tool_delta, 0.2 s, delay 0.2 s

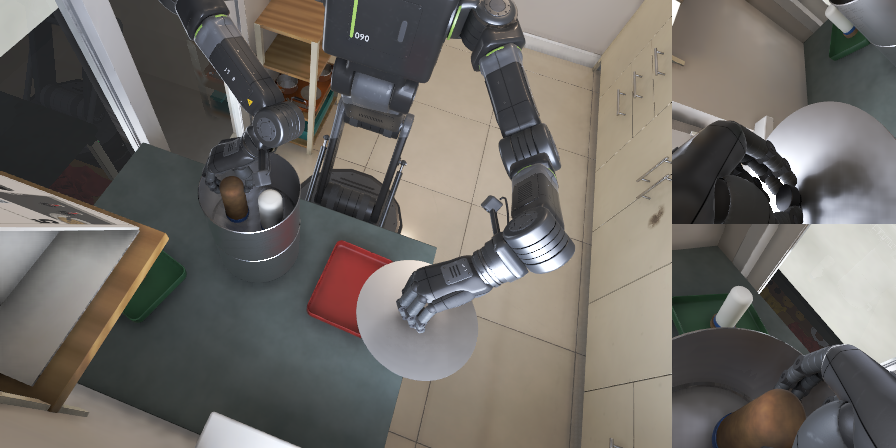R -155 760 498, 0 100 0, -100 0 5, 43, tips 15 18 124, 24 77 126, 6 76 125, -10 40 62, -21 40 56. L 204 666 208, -7 95 -29, 100 9 4, 16, tips 14 -32 124, 21 -63 125, 4 -64 125, -12 -59 122, -28 -61 109. Base. Camera 1028, 8 87 48, 100 -9 0

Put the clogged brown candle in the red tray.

R500500499500500398485t502527493i499484497m500485496r500501496l500501497 L500499499500500500485t501485495i499508497m500505498r500500500l500500500 B500500500
